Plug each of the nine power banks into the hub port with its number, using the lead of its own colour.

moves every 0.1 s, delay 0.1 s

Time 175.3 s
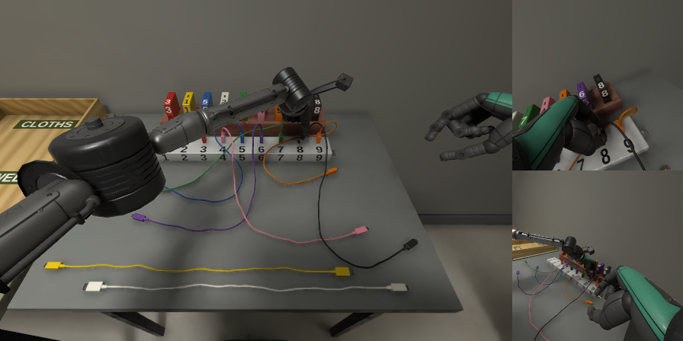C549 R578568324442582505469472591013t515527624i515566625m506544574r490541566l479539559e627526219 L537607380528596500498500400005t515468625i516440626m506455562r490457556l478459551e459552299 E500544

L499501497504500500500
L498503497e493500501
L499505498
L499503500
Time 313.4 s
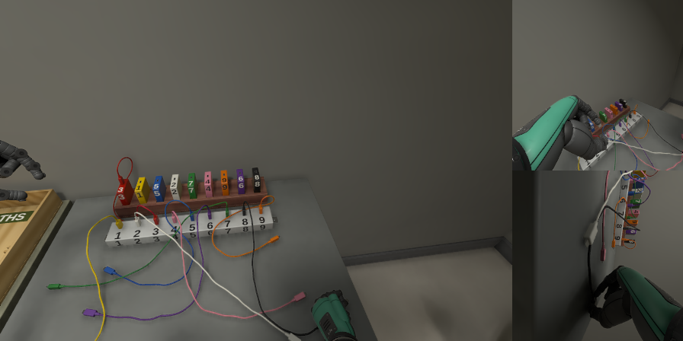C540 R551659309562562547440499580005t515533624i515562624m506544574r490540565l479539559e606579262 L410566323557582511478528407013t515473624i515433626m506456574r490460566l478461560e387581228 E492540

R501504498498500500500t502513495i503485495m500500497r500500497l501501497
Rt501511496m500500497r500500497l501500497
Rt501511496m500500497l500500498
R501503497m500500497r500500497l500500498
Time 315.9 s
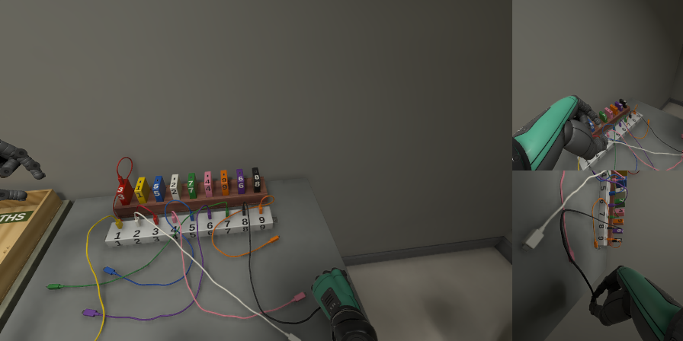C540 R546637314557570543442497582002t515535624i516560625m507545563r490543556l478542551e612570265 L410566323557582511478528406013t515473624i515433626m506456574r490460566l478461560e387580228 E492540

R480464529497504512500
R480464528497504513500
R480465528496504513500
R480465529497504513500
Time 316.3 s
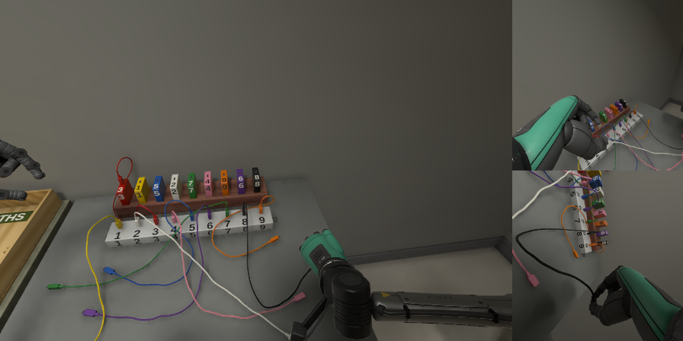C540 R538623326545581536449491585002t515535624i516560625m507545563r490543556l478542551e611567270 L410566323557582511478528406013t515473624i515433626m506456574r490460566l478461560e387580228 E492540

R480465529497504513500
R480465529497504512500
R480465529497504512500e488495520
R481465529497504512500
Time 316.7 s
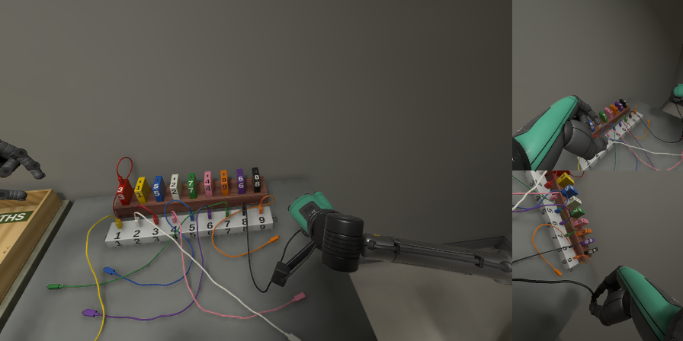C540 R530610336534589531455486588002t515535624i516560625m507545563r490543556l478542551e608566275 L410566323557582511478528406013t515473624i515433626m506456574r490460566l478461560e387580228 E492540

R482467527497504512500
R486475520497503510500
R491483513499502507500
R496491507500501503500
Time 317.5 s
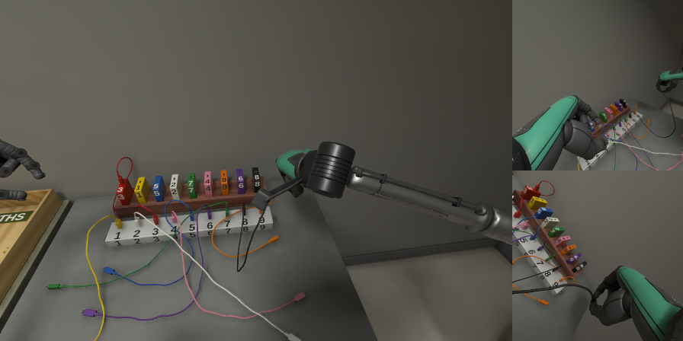C540 R522595349518595525463483591002t515535624i516560625m507545563r490543556l478542551e602565284 L410566323557582511478528406013t515473624i515433626m506456574r490460566l478461560e387580228 E492540

R500502500e498505499 L500502500
R499509500e495521496 L500508500e502510501
R499518500e492537494 L500517500e502519502
R500525500e492546492 L500525501e502526501
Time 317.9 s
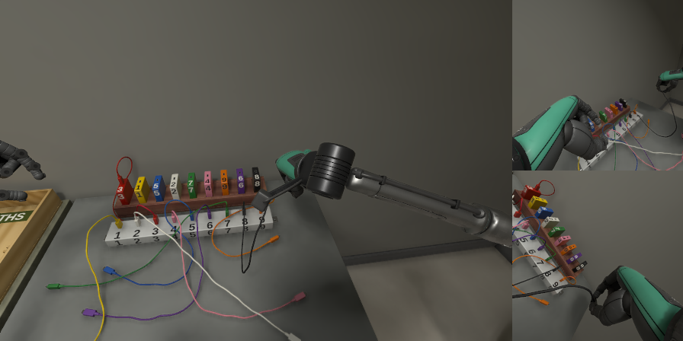C540 R521596349518595525463483591002t515535624i516560625m507545563r490543556l478542551e601567283 L409566323557582511478528407013t515473624i515433626m506456574r490460566l478461560e388581228 E492540

R500526500500500500500e491547492 L500527501e501527501
R500524500e491545492 L500524500e501526501
R500519500e490542494 L500519499e500523502
R500510500e489537496 L500510499e498518504
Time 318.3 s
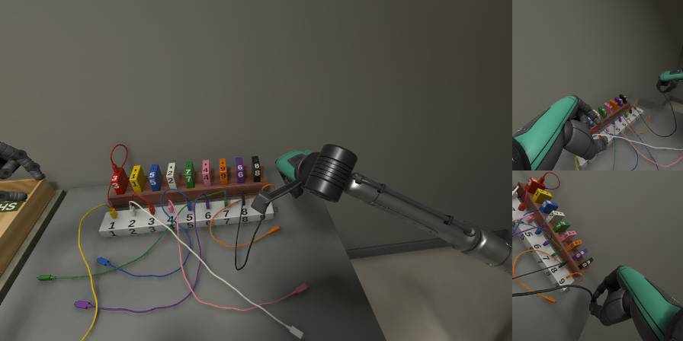C541 R522597346518595524463483591002t515535624i516560625m507545563r490543556l478542551e597579276 L410567321557582511478528406013t515473624i515433626m506456574r490460566l478461560e389583226 E492540

Re491523497
hold
R500498500
hold
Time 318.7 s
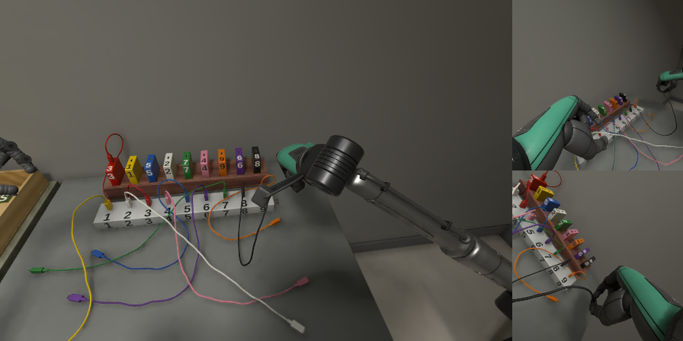C542 R522594345518595525463483591002t515535624i516560625m507545563r490543556l478542551e595581275 L410564320557582511478528407013t515473624i515433626m506456574r490460566l478461560e388581226 E492540

hold
hold
hold
R500500500
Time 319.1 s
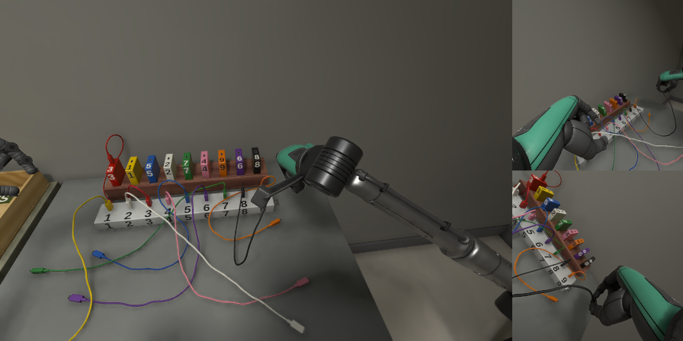C542 R522594345518595525463483591002t515535624i516560625m507545563r490543556l478542551e595581275 L410565320557582511478528407013t515473624i515433626m506456574r490460566l478461560e388581226 E492540

hold
hold
R495498506499501504500
R490497514498502508500
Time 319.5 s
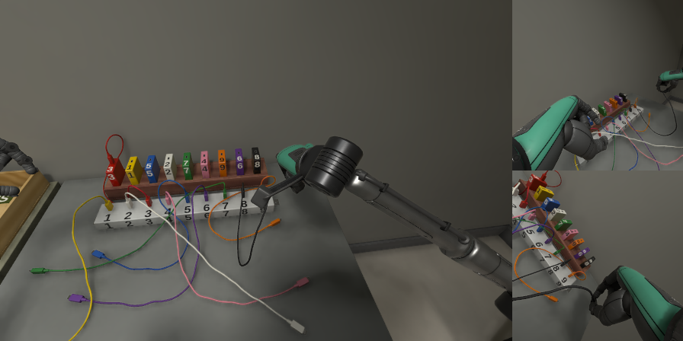C542 R522594345518595525463483591002t515535624i516560625m507545563r490543556l478542551e595581275 L410565320557582511478528407013t515473624i515433626m506456574r490460566l478461560e388581226 E492540

R483495524497504512500
R479494531496505515500
R476492539496506517500 L500500500
R477493543496505517500t502512496i502487495
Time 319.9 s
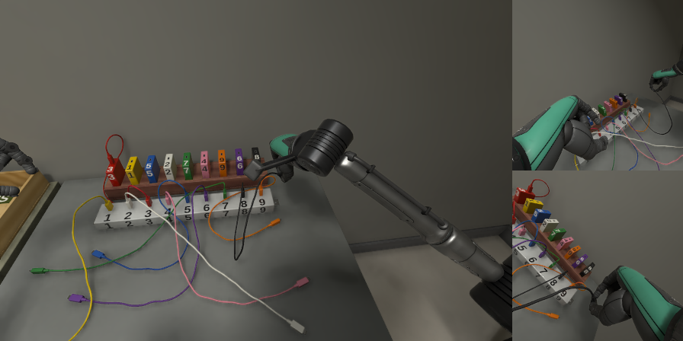C542 R514592356501598519472482594002t515535624i516559625m507545563r490543556l478542551e585583281 L410565320557582511478528406013t515473624i515433626m506456574r490460566l478461560e388581226 E492540

R479494547496505515500t502514495i503485494
R481495549497504513500t502517494i503482493
R484495551498504511500t502520493i503481492
R487496552499503509500t503522492i504479491
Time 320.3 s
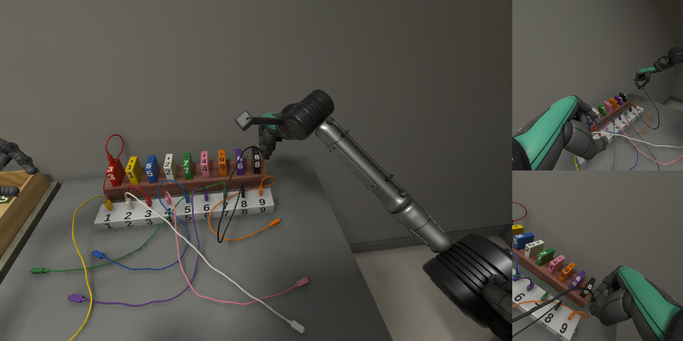C542 R506590373484598514481483597001t515535624i516559625m507545563r490543556l478542551e575582287 L410565320557582511478528406013t515473624i515433626m506456574r490460566l478461560e388581226 E492540

R489499552500502507500t503523491i504478490
R490504551500502506500i502477490r500501499
R493514542500502504500t507521491i496477489
R495525530500502503500t510520491i499477489
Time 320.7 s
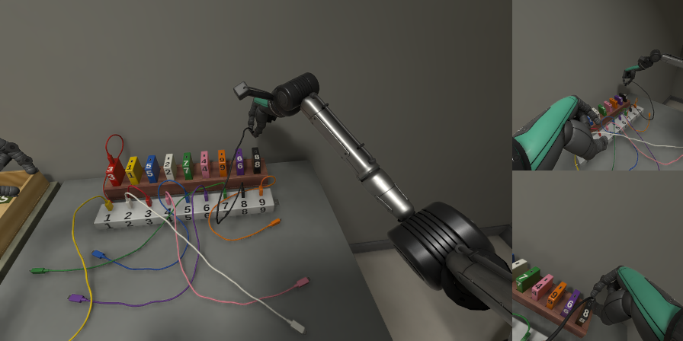C542 R501590394474596513486483598000t510538623i521558625m507545563r490543556l478542551e563575297 L410565320557582511478528406013t515473624i515433626m506456574r490460566l478461560e388581226 E492540

R498534516501501502500t511521491i501477489
R500536507
R501532501
R500523500t508516495i500484494m500500499
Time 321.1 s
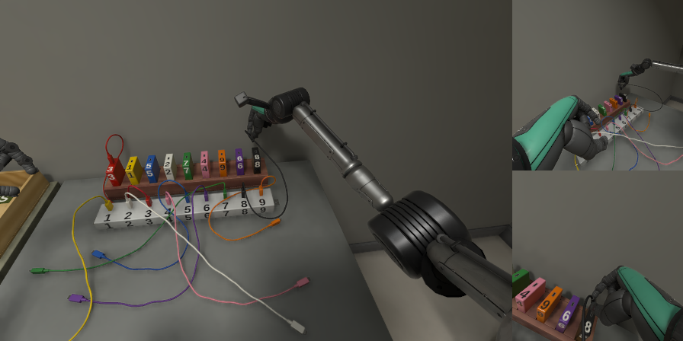C542 R499604403471595513487483598001t514536623i519558625m507545563r490543556l478542551e556574297 L410565320557582511478528406013t515473624i515433626m506456574r490460566l478461560e388581226 E492540

R500512500t506509498i499491497
R500505500
Rt501510497
Ri501491497
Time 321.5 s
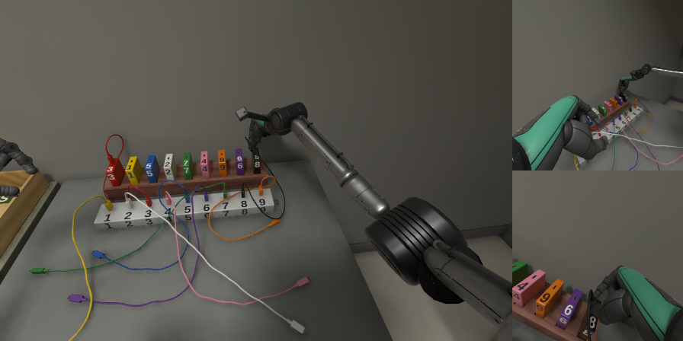C542 R499608403471595513488482598002t519535624i516559625m507545562r490543556l478542551e556575297 L410565320557582511478528406013t515473624i515433626m506456574r490460566l478461560e388581226 E492540

hold
hold
hold
Rt499510497
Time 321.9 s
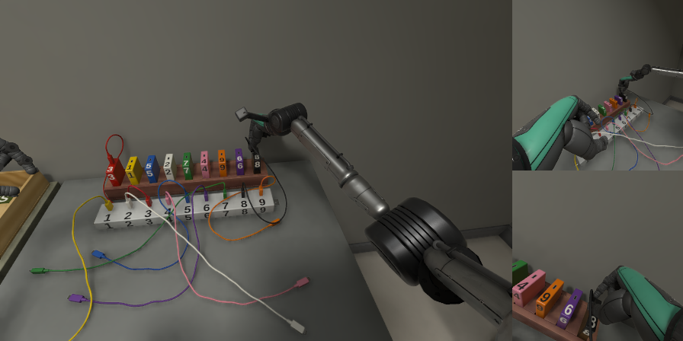C542 R499609403471595513488482598002t519535624i516559625m507545562r490543556l478542551e556575297 L410565320557582511478528406013t515473624i515433626m506456574r490460566l478461560e388581226 E492540

hold
hold
hold
hold
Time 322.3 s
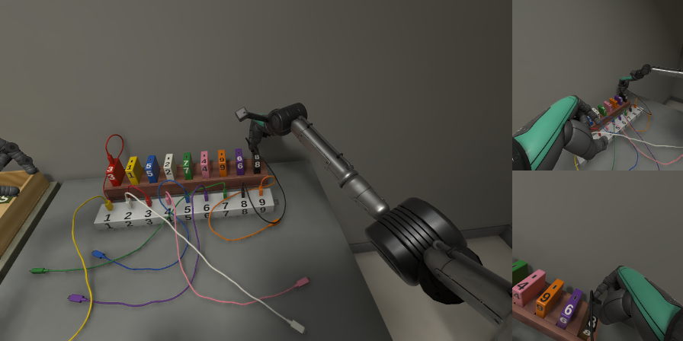C542 R499609403471595513488482598002t518535624i516559625m507545562r490543556l478542551e556575297 L410565320557582511478528406013t515473624i515433626m506456574r490460566l478461560e388581226 E492540

hold
R502499500502499500500
R504499500504497501500t499509497i501492497
R506499500504495501500
R506499501504495500500t499508497
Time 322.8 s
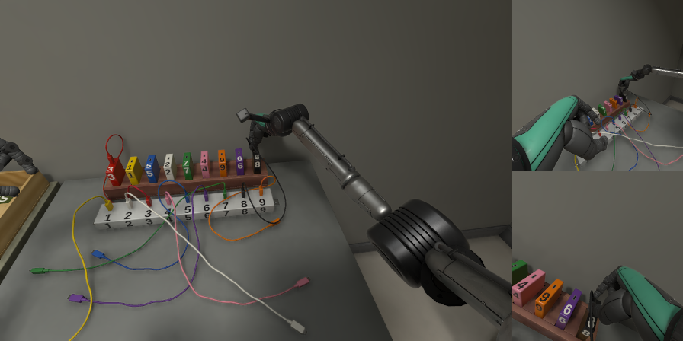C542 R500608403470594516485479597002t517535624i516559625m507545562r490543556l478542551e558576296 L410565320557582511478528406013t515473624i515433626m506456574r490460566l478461560e388581226 E492540

R503501501503497500500i501492498
R500504500i501493498
R500504498
R502502497t500507498
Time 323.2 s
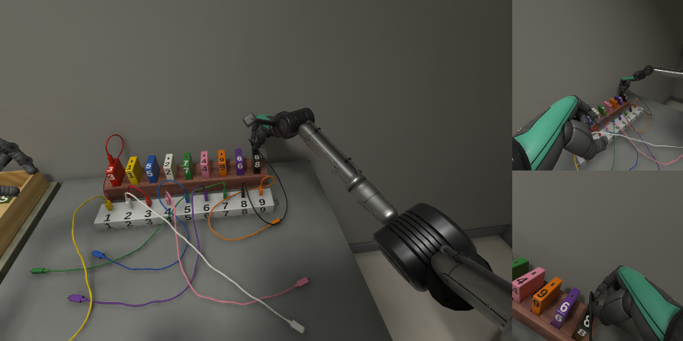C542 R501609403469593518482476595002t516535624i516559625m507545562r490543556l478542551e559577296 L410565320557582511478528406013t515473624i515433626m506456574r490460566l478461560e388581226 E492540

R504502498498501500500
R506501500496501500500
R506501503494501499500t501509497i501491497
R506501506492501499500t502511496i502489496
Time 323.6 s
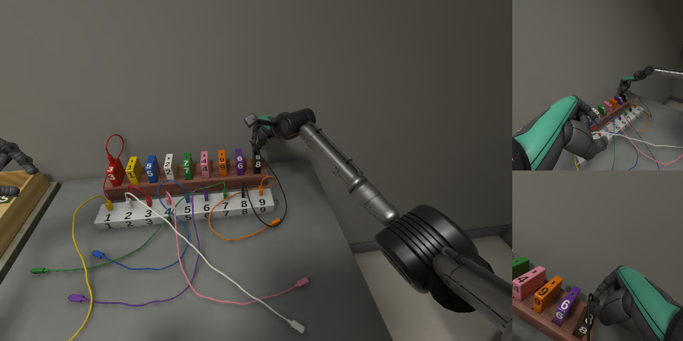C542 R502609402469594516482478596002t515535624i516559625m507545562r490543556l478542551e560577296 L410565320557582511478528407013t515473624i515433626m506456574r490460566l478461560e388581226 E492540

R506501506491502499500t502513496i502487496
R505502506491502498500t501515495i502486494
R502503504t501517494i503484494
R499503502t501515495i503486495
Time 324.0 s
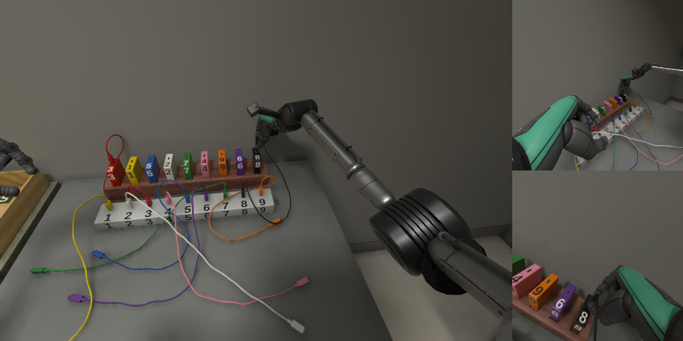C542 R505609404471596505484491598001t516535624i516559625m507545562r490543556l478542551e556570300 L410565320557582511478528407013t515473624i515433626m506456574r490460566l478461560e388581226 E492540

R498503500t501513496i502488496
R498503500t501515495i502486495
Rt501516494i502484494
Rt501517494i502483494
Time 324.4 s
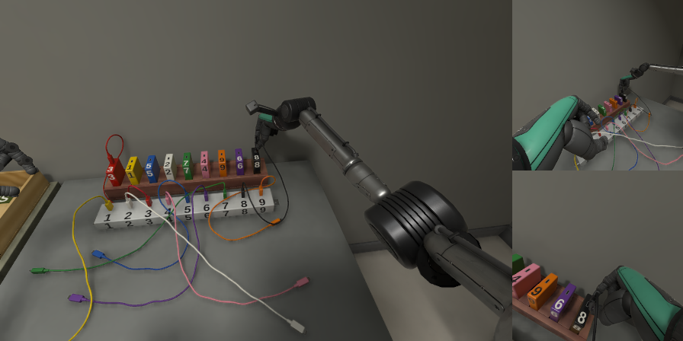C542 R504610405471596504484491598001t516536624i517559625m507545562r490543556l478542551e555570301 L410565320557582511478528407013t515473624i515433626m506456574r490460566l478461560e388581226 E492540

hold
hold
hold
hold
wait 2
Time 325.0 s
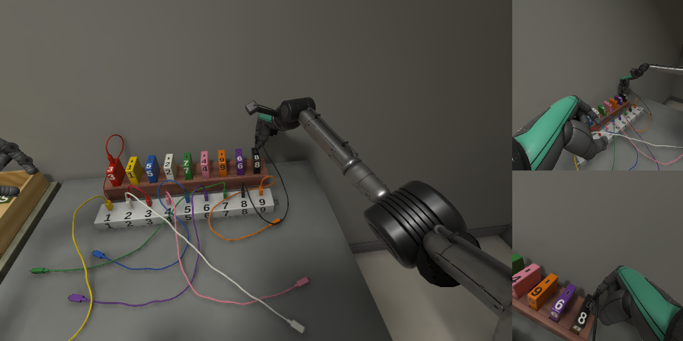C542 R504610405471596504484491598001t515536624i516559625m507545562r490543556l478542551e555570300 L410565320557582511478528407013t515473624i515433626m506456574r490460566l478461560e388581226 E492540

hold
R500502500
hold
hold
hold
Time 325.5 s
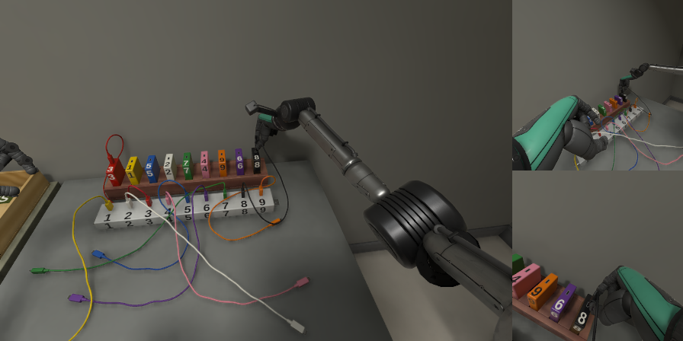C542 R504610405471596504484491598001t515536624i516559625m507545562r490543556l478542551e555570300 L410565320557582511478528407013t515473624i515433626m506456574r490460566l478461560e388581226 E492540

hold
hold
hold
hold
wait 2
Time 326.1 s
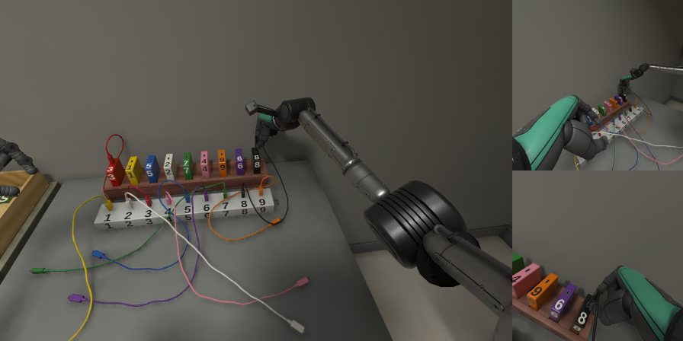C542 R504610405471596504484491598001t515536624i516559625m507545562r490543556l478542551e555570300 L410565320557582511478528407013t515473624i515433626m506456574r490460566l478461560e388581226 E492540

hold
hold
hold
R500499499
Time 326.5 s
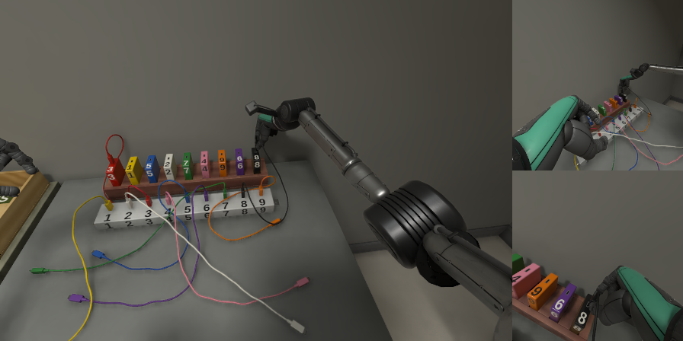C542 R504610405471596504484491598001t515536624i516559625m507545562r490543556l478542551e555570300 L410565320557582511478528407013t515473624i515433626m506456574r490460566l478461560e388581226 E492540

R500497499500501501500t503522491i504478490
R498495497504502501500t503520493i504480492
R495494496508502501500t502513496i501487495
R494495494511503502500t503510497i498490496e513517489
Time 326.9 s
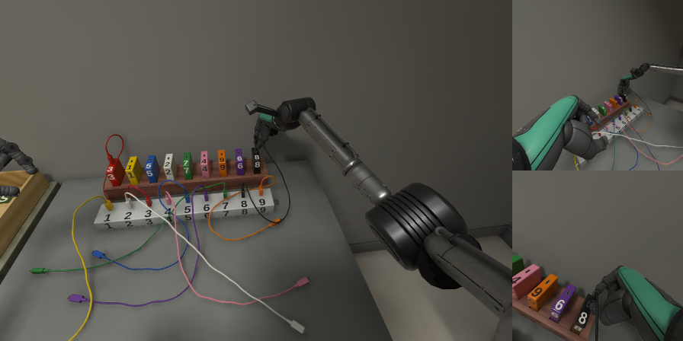C542 R504609404471595506486489598001t514536623i520558625m507545562r490543556l478542551e556571299 L410565320557582511478528406013t515473624i515433626m506456574r490460566l478461560e388581225 E492540

R494496494511503502500t503510497
R496498496507502501500
hold
R500500500
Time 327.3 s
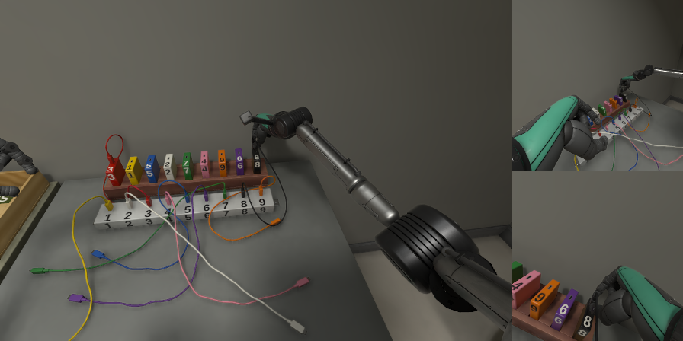C542 R502608403470593520489476596002t514535624i517559625m507545562r490543556l478542551e560577295 L410565320557582511478528407013t515473624i515433626m506456574r490460566l478461560e388581226 E492540

hold
hold
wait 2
R501501501498501501500
R502503501497503501500t502510497i501491497
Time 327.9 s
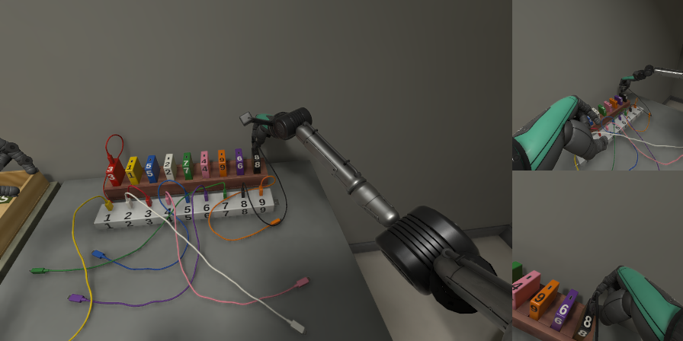C542 R502608403470593520490476596002t514535624i517559625m507545562r490543556l478542551e560577295 L410565320557582511478528406013t515473624i515433626m506456574r490460566l478461560e388581226 E492540

R503503502496505500500
R503504501496505500500t502509498
R502502501i501492498
R501502500
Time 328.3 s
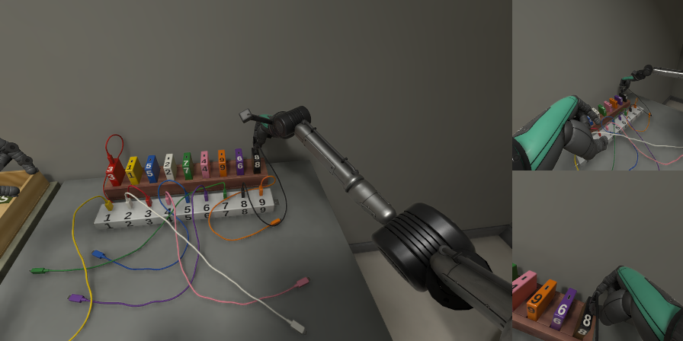C542 R503609403470594517496481598002t514535624i516559625m507545562r490543556l478542551e558577296 L410565320557582511478528406013t515473624i515433626m506456574r490460566l478461560e388581226 E492540

R500502500
R500503500i501491497
R501503498
R501502497499500500500
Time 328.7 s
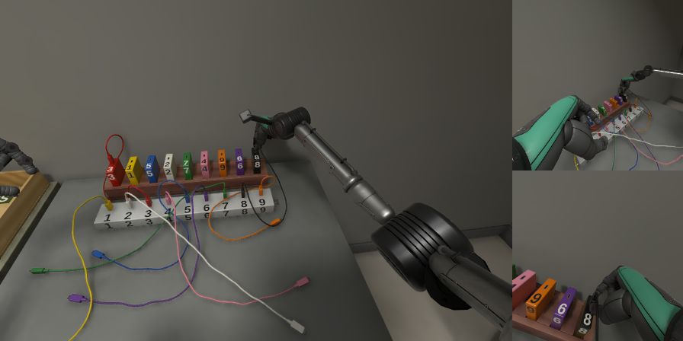C542 R503610403470594517496481598002t514535624i516559625m507545562r490543556l478542551e558577296 L410565320557582511478528407013t515473624i515433626m506456574r490460566l478461560e388581226 E492540

R501502499496500499500
R502502502492501499500
R502502505488501498500t502512496i501490497
R502502506486500498500t502514495i501488496
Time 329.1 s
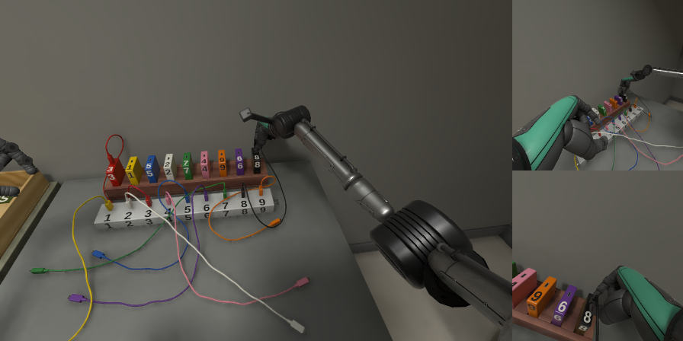C542 R503610403470595512496486599002t514535625i516559625m507545562r490543556l478542551e557575297 L410565320557582511478528407013t515473624i515433626m506456574r490460566l478461560e388581226 E492540

R500502505490500498500t502511496i501490497
R500503503496500499500t502513496i502488496
R500504501t502515495i502486495
Rt502517494i502485494
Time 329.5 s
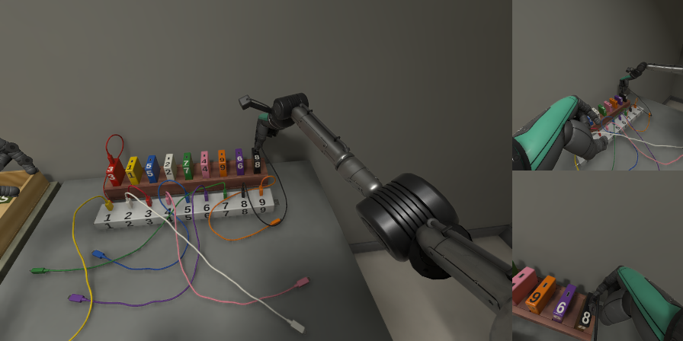C542 R504611404472596500496499600002t514535624i516558625m507545562r490543556l478542551e552567302 L410565320557582511478528407013t515473624i515433626m506456574r490460566l478461560e389581226 E492540

R500504501t503519493i503483493
Rt503520493i503482493
hold
R500504500
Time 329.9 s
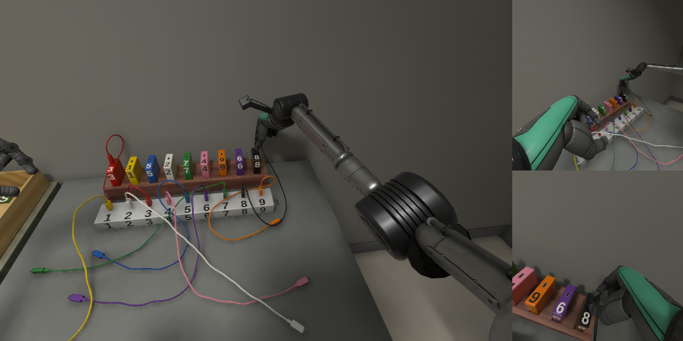C542 R503611405472596500496499600002t514535624i516558624m507545562r490543556l478542551e551567302 L410565320557582511478528407013t515473624i515433626m506456574r490460566l478461560e388581226 E492540

Rt503524491i504479492m500500501
R500506500t505532486i506471486
R499507501t505533485i506470485
R499509501t505534484i506470484
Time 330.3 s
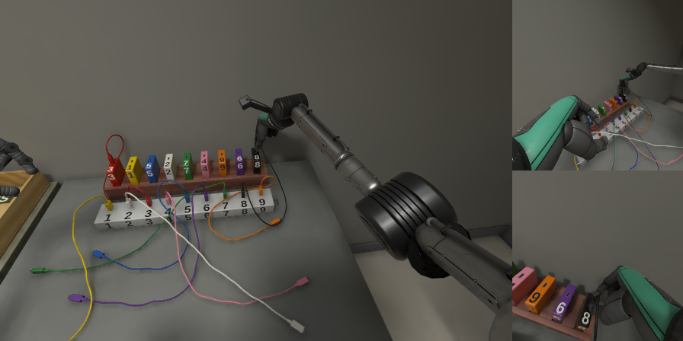C542 R503611405472596500496499600001t514535624i516557625m507545563r490543556l478542551e551567302 L410565320557582511478528407013t515473624i515433626m506456574r490460566l478461560e388581226 E492540

R499510501
R499509500
R500509500
hold
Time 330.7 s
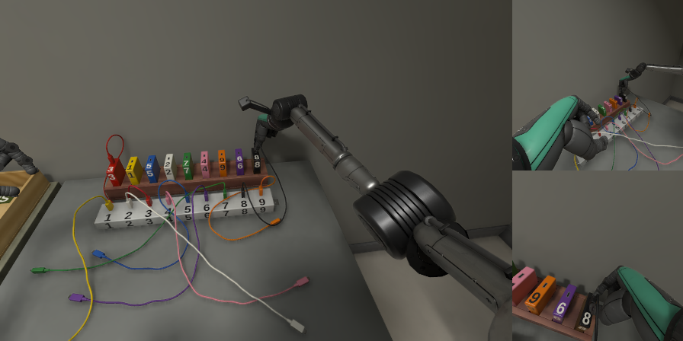C542 R503611405472596500496499600001t514535624i516557625m507545563r490543556l478542551e550567303 L410565320557582511478528407013t515473624i515433626m506456574r490460566l478461560e388581226 E492540

hold
R500505501
R500500501
R499496501
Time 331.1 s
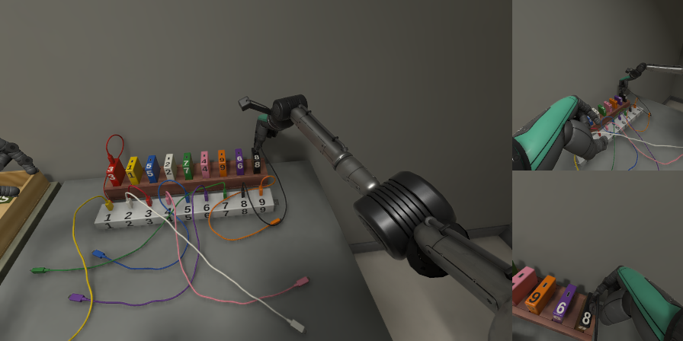C542 R503611405472596500496499600001t514535624i516557625m507545563r490543556l478542551e551567303 L410565320557582511478528407013t515473624i515433626m506456574r490460566l478461560e388581226 E492540

R499493501
R500493500t505531486i505473486
Rt505527489i504477489m500500499
R500497499t505530487i505474487
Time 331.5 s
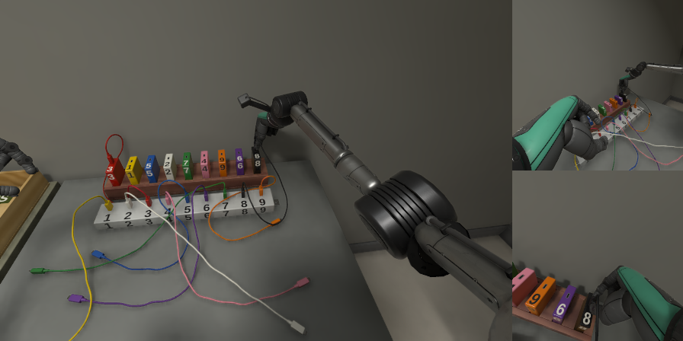C542 R503610404472596499496500600001t513535624i516557625m507545563r490543556l478542551e551567302 L410565320557582511478528406013t515473624i515433626m506456574r490460566l478461560e388581225 E492540

Rt506533485i506471485
Rt506534484i506470484
R500499500
R500503500
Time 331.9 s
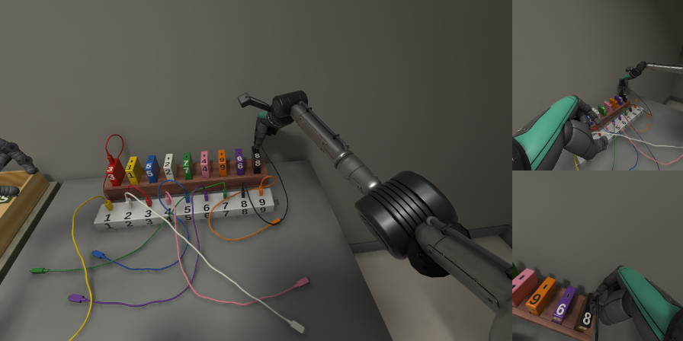C542 R503610404472596499496499600001t513535624i516557625m507545562r490543556l478542551e551567302 L410565320557582511478528406013t515473624i515433626m506456574r490460566l478461560e388581225 E492540

R500507500t506534484
R500506500t505531486i505472486
Rt506533485i506471485
Rt506534484i506470484
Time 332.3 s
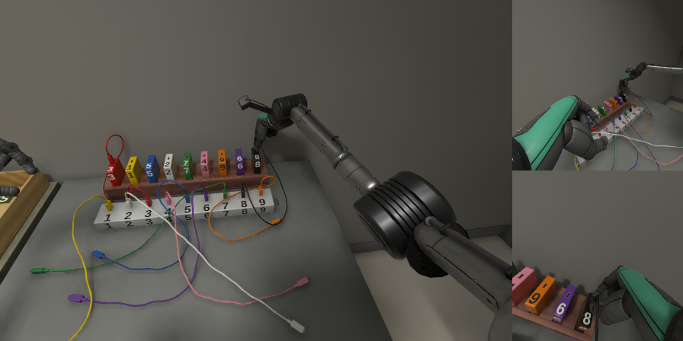C542 R503611405472596500496499600001t513535624i517557625m507545562r490543556l478542551e551567302 L410565320557582511478528407013t515473624i515433626m506456574r490460566l478461560e388581226 E492540

hold
Rt507535483i507469483
R500504500t507536482i507468482
R500506500m500500501
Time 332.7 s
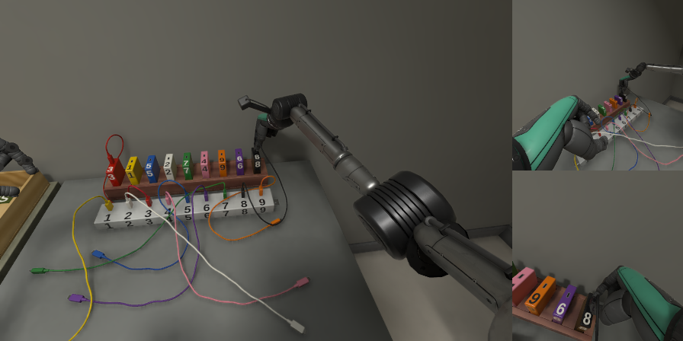C542 R503611405472596500496499600001t513535624i516557625m507545562r490543556l478542551e550567302 L410565320557582511478528407013t515473624i515433626m506456574r490460566l478461560e388581226 E492540

R500510500
R501514500
R501517500
R501520500
